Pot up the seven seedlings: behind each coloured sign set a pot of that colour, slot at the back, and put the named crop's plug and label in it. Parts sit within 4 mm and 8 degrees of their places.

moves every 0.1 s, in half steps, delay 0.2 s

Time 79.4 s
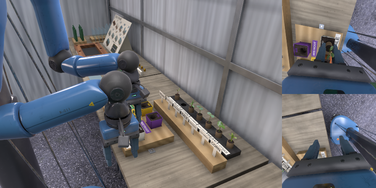C530 R486616357500600500408500460066e409571341 L494623408507599484408500461024e419577452

L500518500
L500528500
L500532500
L500526500
L500518500
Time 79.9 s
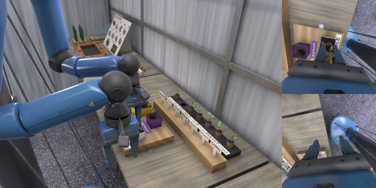C530 R486616357500600500408500460066e409571341 L494628408507599484408500461024e418577452

L500510500
hold
hold
L500502500500500500511
hold
hold
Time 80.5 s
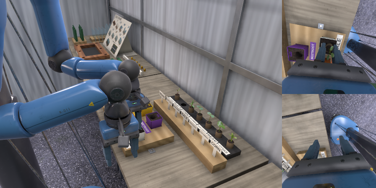C530 R486616357500600500408500460066e409571341 L494631408507599484408500461024e418577452

hold
L500500500
hold
L500492500
L500482500
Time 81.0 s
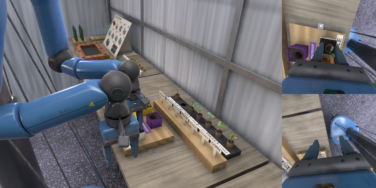C530 R486616357500600500408500460066e409571341 L494631408507599484408500461035e418577452

L500464500
L500442500
L502436502
L508446503
L525466509502500502500
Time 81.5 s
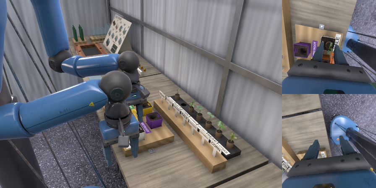C530 R486616357500600500408500460066e409571341 L494620408507598484408500461035e419577452

L551488517505500503500
L572504526506498503500
L587514530508500503500
L593518531508500503500
L594516533508500503500
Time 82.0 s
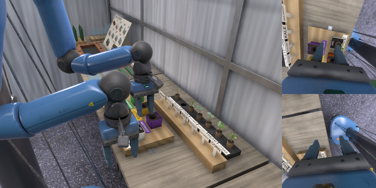C530 R486616357500600500408500460066e409571341 L509617414504599489408500460035e433576447

L594516533508500503500
L594516533508500503500
L589516532508500501500
L581514529508500501500
L564512521506500501500
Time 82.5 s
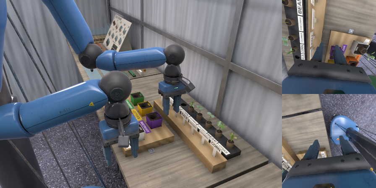C530 R486616357500600500408500460066e409571341 L535622423501600496408499460035e456568444

L542506514504500499500
L521502507
L506500503
hold
hold
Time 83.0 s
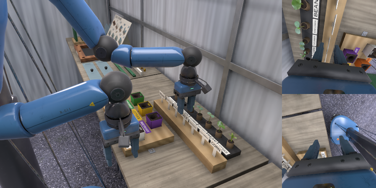C530 R486616357500600500408500460066e409571341 L545624427500600499408500460035e467562443

hold
hold
L500500498
L500500498
L500500498
hold
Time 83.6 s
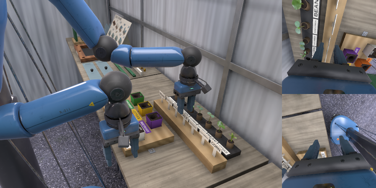C530 R486616357500600500408500460066e409571341 L545624427500600499408500460035e466562443

hold
L502512500502500500478
L502526498
L500530498
L500528500
L500518502
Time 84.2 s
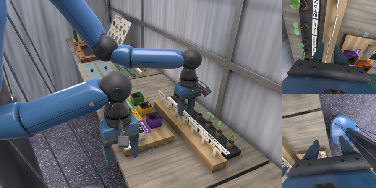C530 R486616357500600500408500460066e409571341 L545628426500600500408500460021e467561442

hold
hold
hold
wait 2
L498498500
hold
